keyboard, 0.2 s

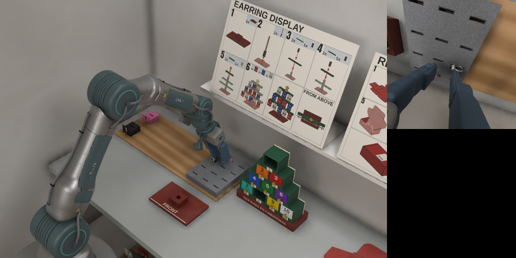R 82 1227 1402, 28 95 14, -70 10 71, 33. Base. Camera 1277, 0 62 78, 100 0 0

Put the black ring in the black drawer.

> d1 s1 j1
